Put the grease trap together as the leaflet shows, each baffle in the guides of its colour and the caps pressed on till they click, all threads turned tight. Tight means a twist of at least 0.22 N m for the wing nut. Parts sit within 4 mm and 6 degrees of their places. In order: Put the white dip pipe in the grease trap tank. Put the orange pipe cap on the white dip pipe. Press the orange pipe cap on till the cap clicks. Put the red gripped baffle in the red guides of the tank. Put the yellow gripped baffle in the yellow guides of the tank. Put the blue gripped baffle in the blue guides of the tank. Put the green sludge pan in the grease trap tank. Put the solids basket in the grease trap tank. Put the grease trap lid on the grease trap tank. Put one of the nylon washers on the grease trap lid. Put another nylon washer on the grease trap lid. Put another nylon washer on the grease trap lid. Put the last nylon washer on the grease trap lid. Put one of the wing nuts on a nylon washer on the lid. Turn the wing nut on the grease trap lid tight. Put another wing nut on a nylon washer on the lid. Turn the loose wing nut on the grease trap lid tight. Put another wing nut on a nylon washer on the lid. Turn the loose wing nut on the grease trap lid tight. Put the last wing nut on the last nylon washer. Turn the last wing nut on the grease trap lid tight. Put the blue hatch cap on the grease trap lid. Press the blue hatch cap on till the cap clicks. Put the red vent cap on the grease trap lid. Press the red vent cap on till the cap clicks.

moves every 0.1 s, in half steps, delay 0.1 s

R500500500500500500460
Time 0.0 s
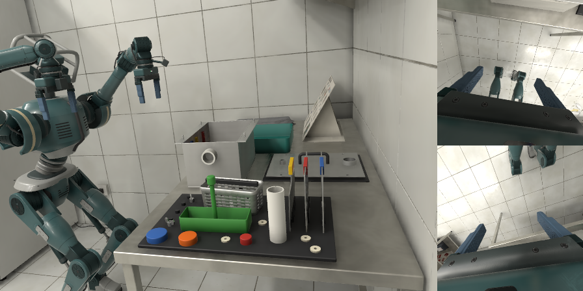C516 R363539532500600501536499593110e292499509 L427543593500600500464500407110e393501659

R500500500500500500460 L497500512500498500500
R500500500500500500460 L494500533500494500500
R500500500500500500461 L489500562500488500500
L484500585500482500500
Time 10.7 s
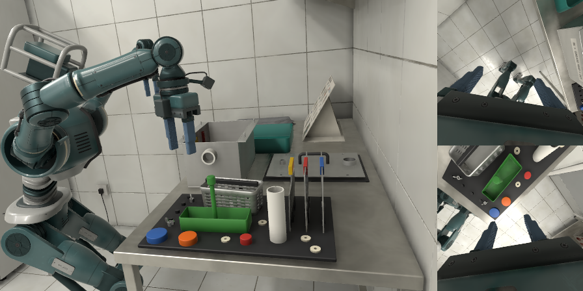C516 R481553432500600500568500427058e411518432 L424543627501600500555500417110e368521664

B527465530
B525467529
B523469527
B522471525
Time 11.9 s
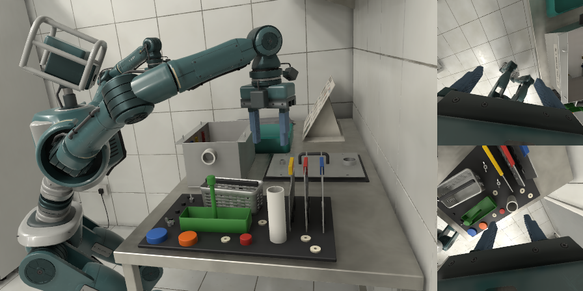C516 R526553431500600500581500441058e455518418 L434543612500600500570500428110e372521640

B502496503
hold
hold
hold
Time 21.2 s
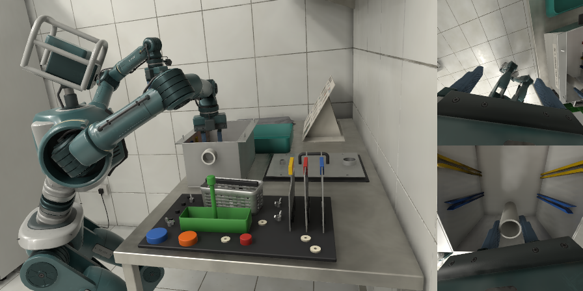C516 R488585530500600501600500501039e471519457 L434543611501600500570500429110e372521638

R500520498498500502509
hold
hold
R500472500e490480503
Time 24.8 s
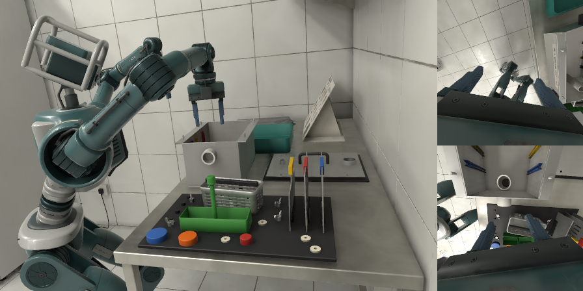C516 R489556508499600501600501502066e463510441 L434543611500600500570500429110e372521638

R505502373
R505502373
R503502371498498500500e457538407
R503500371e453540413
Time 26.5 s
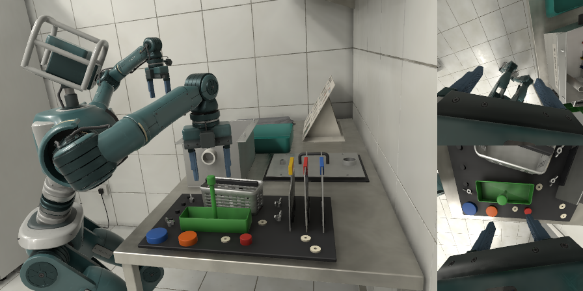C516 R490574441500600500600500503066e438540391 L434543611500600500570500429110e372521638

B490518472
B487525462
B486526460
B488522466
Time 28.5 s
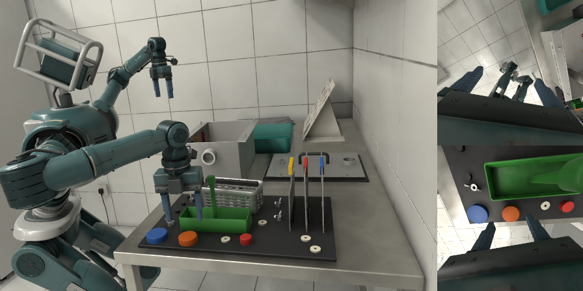C516 R470599437499600499599501489066e410548392 L438543613501600500560500420110e380521648

hold
hold
hold
R502518498
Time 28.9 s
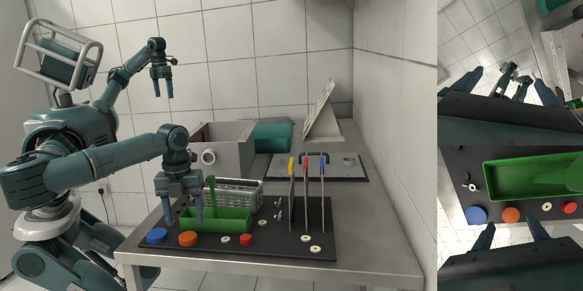C516 R470600437499600500599501489066e410548392 L438543613501600500560500420110e380521648

R502540496
R502552496
R502548498
R500538500
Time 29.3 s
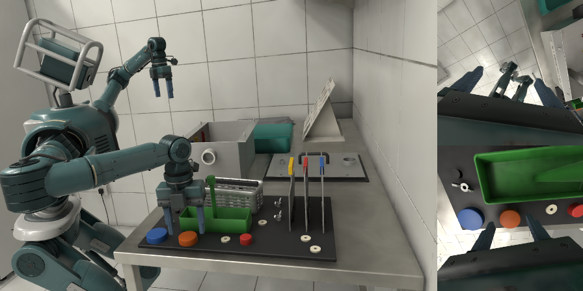C516 R471608436499600499599501489066e410549392 L438543613501600500560500420110e380521648

R500528500
R500516500
hold
hold
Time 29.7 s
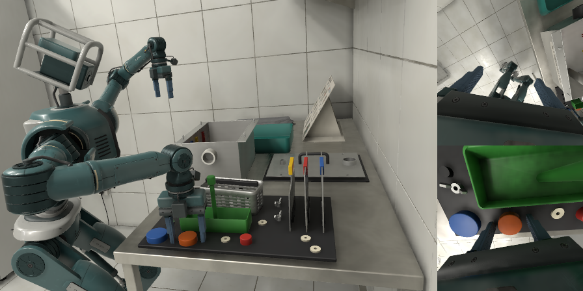C516 R471613436499600499599501489066e410550392 L438543613501600500560500420110e380521648

R500502500500500500460
R500502500500500500460
R500502500500500500460
R502502500500500500460
R500502500500500500460
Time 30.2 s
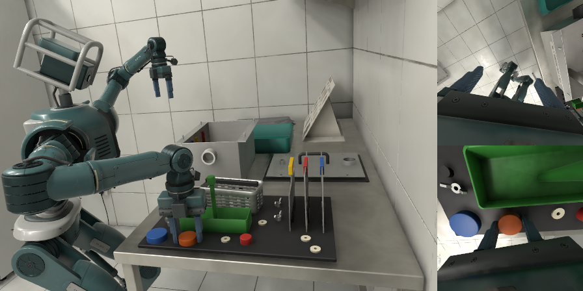C516 R470613436499600500599501489046e410550392 L438543613501600500560500420110e380521648

R500502500500500500490
R500502500500500500490
R500502500500500500490
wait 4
R500476500
R500448500
R500410500500498500500
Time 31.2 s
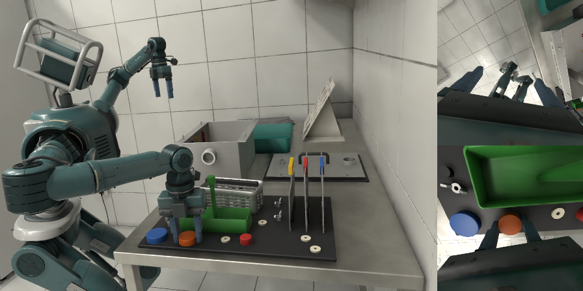C516 R471610436499600500599501489046e410550392 L438543613500600500560500420110e380521648

R500388500500496500500
R501376506e509464507
R502378516500496500500
R508382535
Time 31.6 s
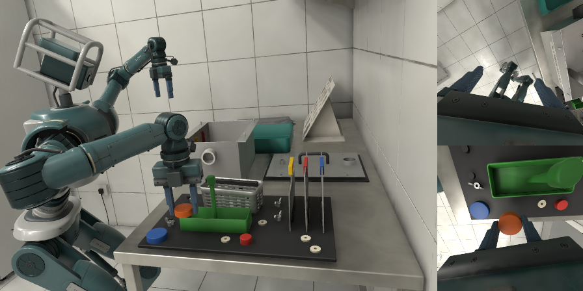C516 R471590437499600500600501491046e411546393 L438543613500600500560500420110e380521648

R511396557500496502500
R516416581
R520438600500496500500
R522464614e562436563
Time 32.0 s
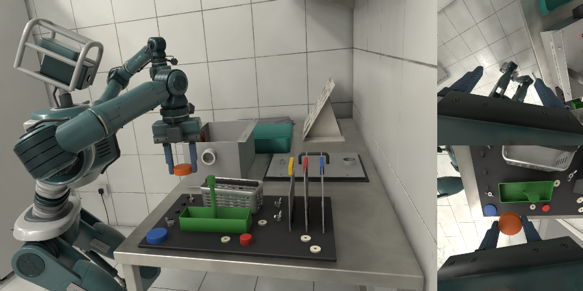C516 R473568448499600500600501493046e420534399 L438543613500600500560500420110e380521648

R522484620500496500500e563442571
R525494622e562452577
R525500622502496500500e562464583
R525500624e559468590
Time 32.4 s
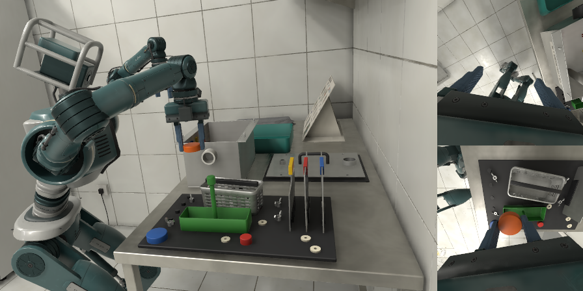C516 R478563472499600499600501496046e433522414 L438543613501600500560500420110e380521648

R525502622e554472596
R525502624500496498500
R525504624
R525508622502496500500
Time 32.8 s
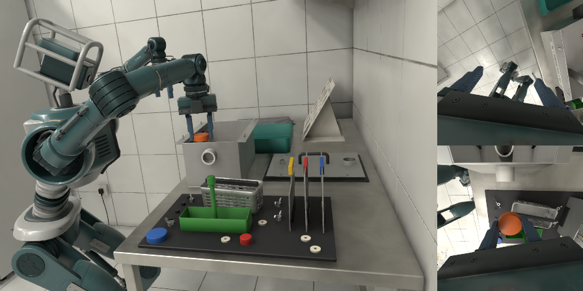C516 R484563501499600499600501499046e447515440 L438543613500600500560500420110e380521648

R522516616
R519526592502498500500
R514530563500498498500
R508524531
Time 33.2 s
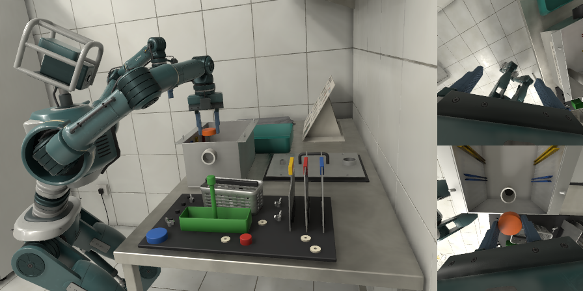C516 R488566522499600500600501500046e452517455 L438543613501600500560500420110e380521648

R503516512e501500510
R502508502
hold
hold
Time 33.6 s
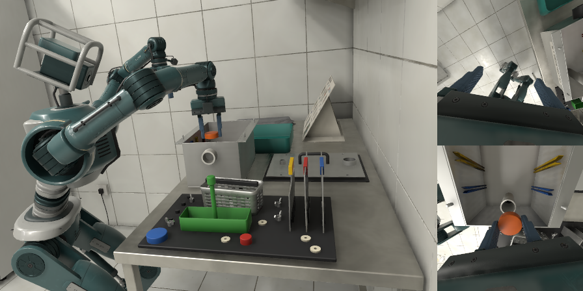C516 R489570526500600500600500501046e453518459 L438543613501600500560500420110e380521648

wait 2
R499512506
R500524514
R500532518
R500530516
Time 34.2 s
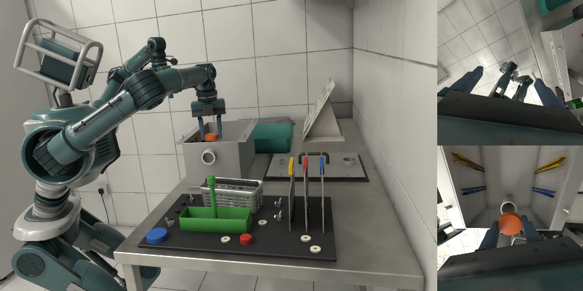C516 R489573528500600500600500501046e455519461 L438543613500600500560500420110e380521648

R500524514
R499518510
R501514506
R500512502
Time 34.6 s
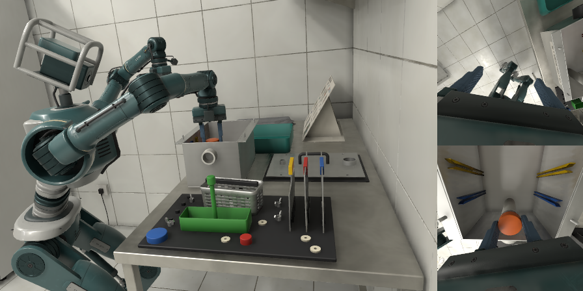C516 R489578530500600500600500501046e455521463 L438543613500600500560500420110e380521648

R500510500
R500510498
R500510498
R500510500
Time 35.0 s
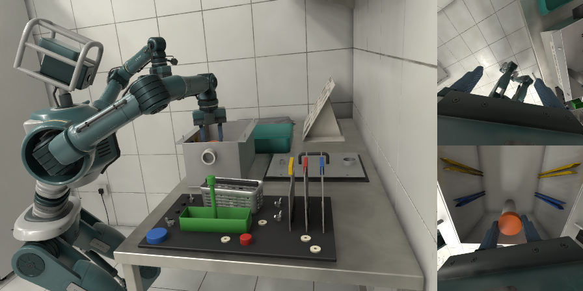C516 R489580530500600500600500501046e456522462 L438543613501600500560500420110e380521648

R500514500
R500516500
R500512500
hold
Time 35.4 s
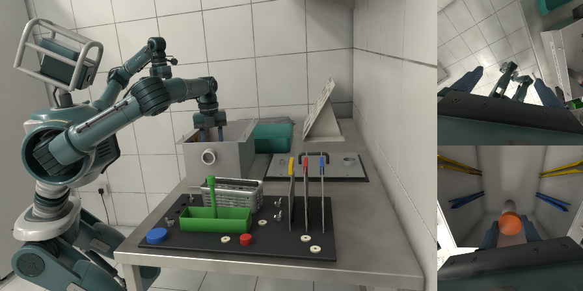C516 R488583530500600500600500501046e456523462 L438543613501600500560500420110e380521648

hold
R500504500500498500510
hold
hold
hold
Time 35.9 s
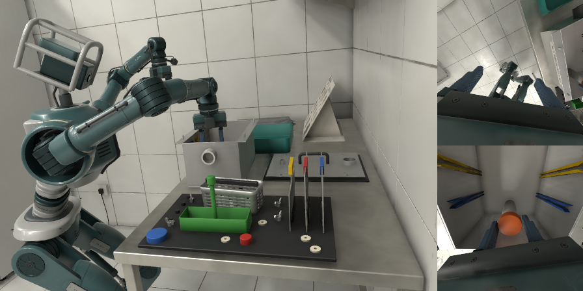C516 R488583530500600500600500501054e457523462 L438543613501600500560500420110e380521648

R500484500
R500460500
R500454500
hold
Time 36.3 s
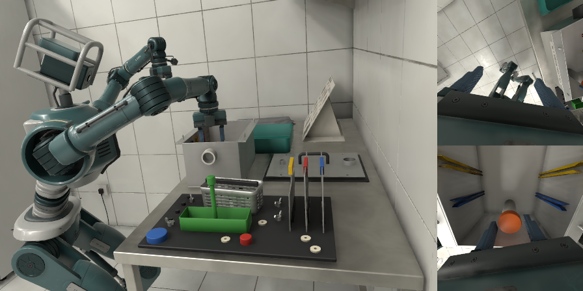C516 R489580530500600500600500501056e456522462 L438543613500600500560500420110e380521648

R500496500500500500468
hold
R500504500
R500506500
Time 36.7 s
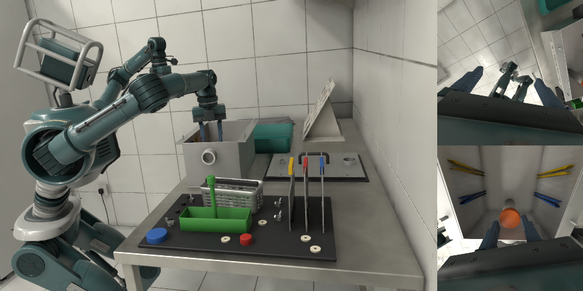C516 R489577530500600500600500501041e455521462 L438543613500600500560500420110e380521648

R500512500
R500522500
R500528500
R500534500
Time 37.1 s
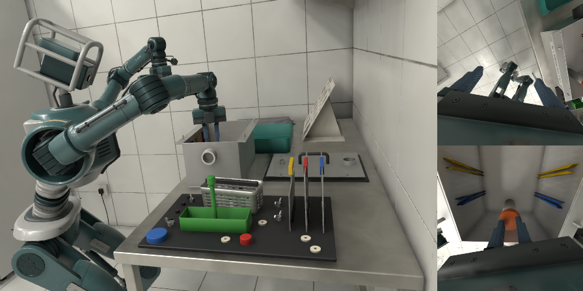C516 R489579530500600500600500501024e456522462 L438543613501600500560500420110e380521648

R500540500
hold
R502524500498500502500
R502500500e497492504
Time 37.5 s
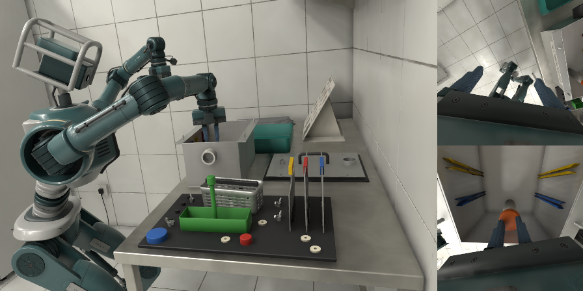C516 R488579530500600501600500501024e456522462 L438543613501600500560500420110e380521648

R502486500
hold
R498492500
R500498500
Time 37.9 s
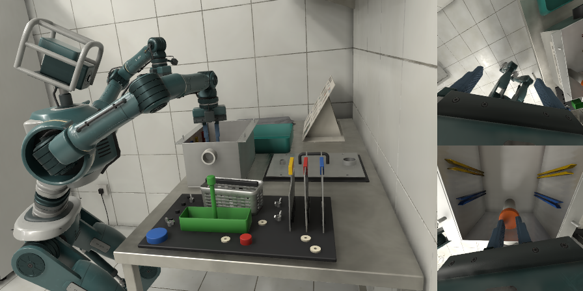C516 R489578530499600500600501501024e455521463 L438543613500600500560500420110e380521648

hold
hold
R501474492500504500504
R504448479500508500500
R507432445500512500500
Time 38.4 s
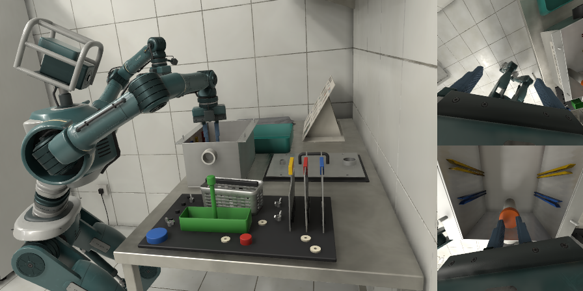C516 R489574529499600500600501499028e454519461 L438543613500600500560500420110e380521648

R511440410500514500500
R516456383500516500500
R517476373500516500500e473496407
R519490369500518500500e469502407
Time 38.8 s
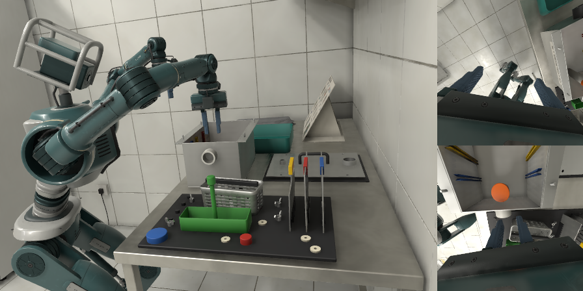C516 R491563513500600501600500491028e451516450 L438543613501600500560500420110e380521648

R519496369500518500500
R519500369498516500500
R519502369498516500500
R519502369498518500500
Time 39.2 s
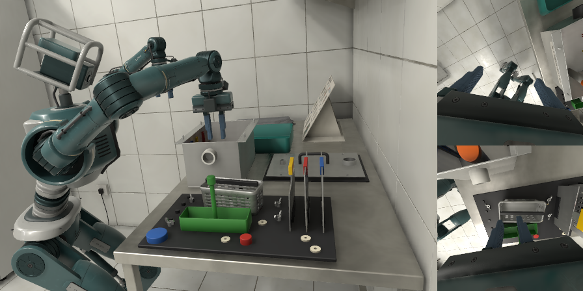C516 R495562486500600501598500478028e444518430 L438543613500600500560500420110e380521648

R519500369500518500500e465518440
R519500369500516500500e466516448
R519500369500516500500e470518455
R517502371498516500500e475520463
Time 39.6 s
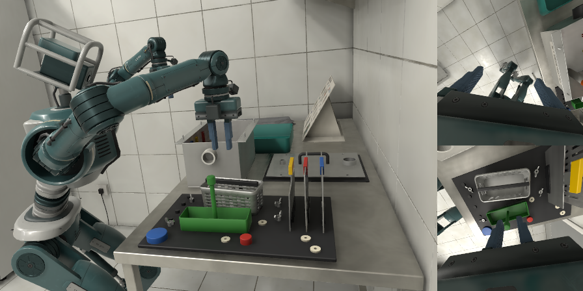C516 R499562455500600501594501465028e435524415 L438543613501600500560500420110e380521648

R519502369498516500500e476518469
R519504371500516500500
R517508375500516500500
R514518398498514500500
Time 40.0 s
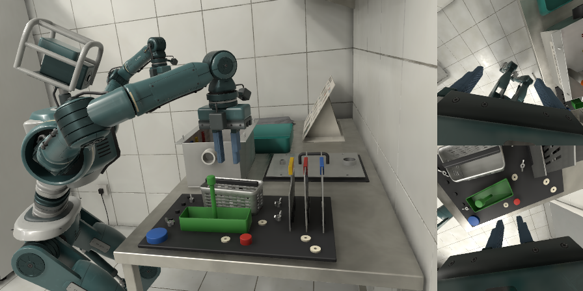C516 R502563428499600501589501454028e431528409 L438543613501600500560500420110e380521648

R510522430498510500500
R506516465
hold
hold
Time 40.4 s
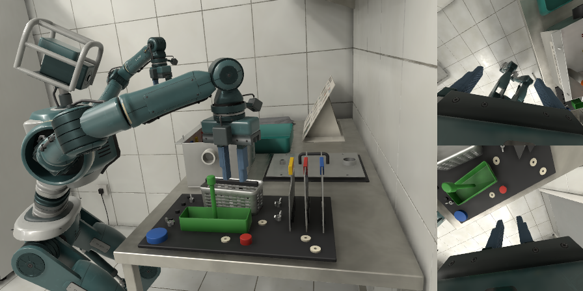C516 R503567414499600501586501449028e431530408 L438543613501600500560500420110e380521648

hold
hold
R500500502500502500500
R502498502
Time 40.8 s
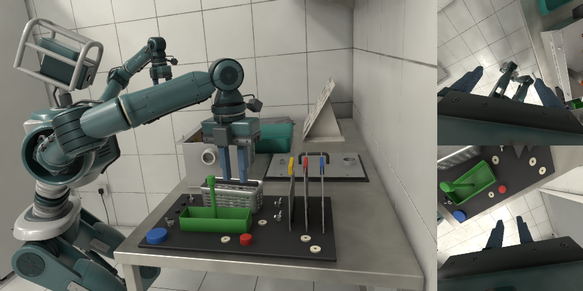C516 R503567415499600500586501449028e431530408 L438543613500600500560500420110e380521648

hold
hold
hold
B501500501
B507499510
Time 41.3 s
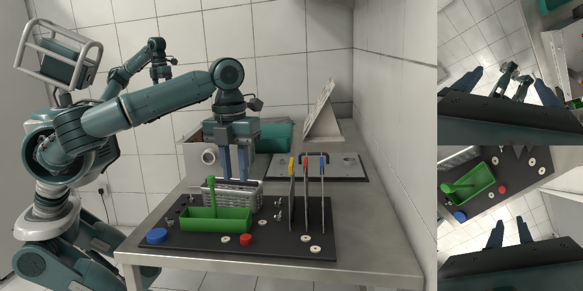C516 R504566415499600500586501448028e431529408 L438543613501600500560500420110e380521648

B517497527
R502502502 B529496545
B537496558
B541496563
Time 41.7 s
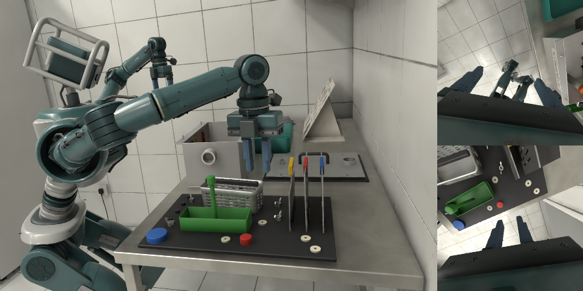C516 R521566427499600500590501456028e445530413 L438543619501600500567500426110e378521649

B539496561
R500500500 B532497550
B522498534
B510499516
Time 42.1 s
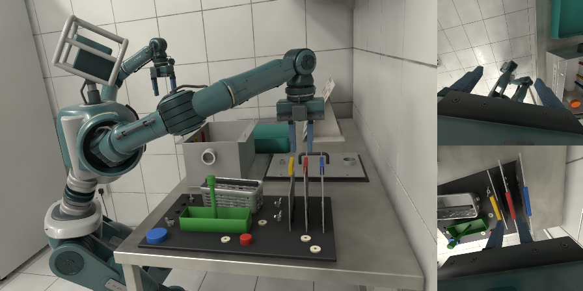C516 R549567455499600500596501472028e478529429 L437543630500600500578500438110e372521650

hold
hold
hold
hold
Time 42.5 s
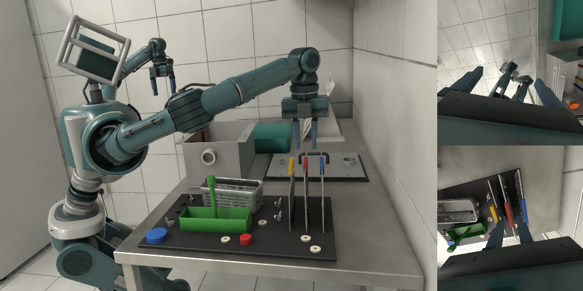C516 R551566457499600500596501473028e483530432 L436543631501600500579500439110e371521650

hold
hold
R498518498
R496538497500498500500
R496548497
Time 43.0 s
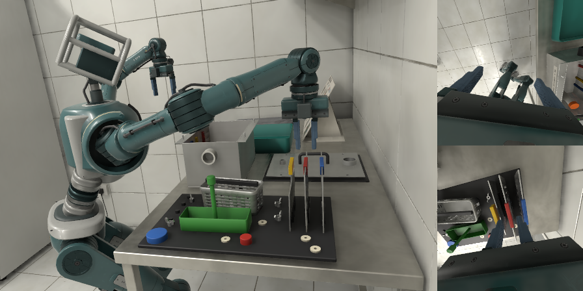C516 R551569457499600500596501473028e483531430 L436543631500600500579500439110e371521650

R498546498
R500538500
R500528500
R500514500
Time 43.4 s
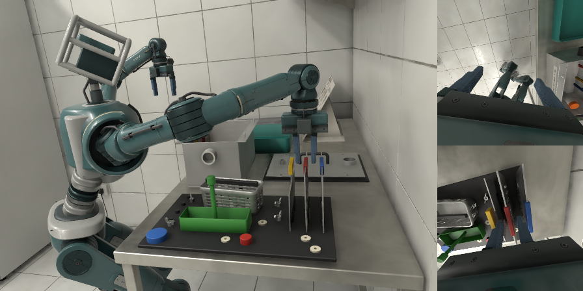C516 R551577457499600500596501474028e482534428 L436543631500600500579500439110e371521650

hold
hold
R500500500500500500472
hold
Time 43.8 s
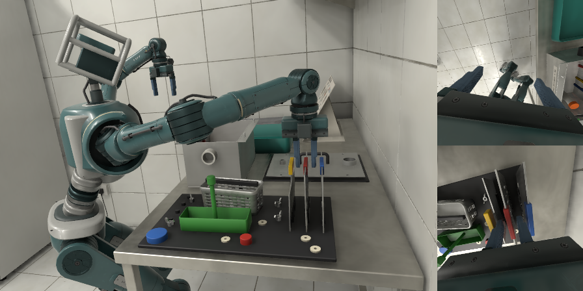C516 R551579457499600500596501474028e482535428 L436543631500600500579500439110e371521650

hold
hold
hold
hold
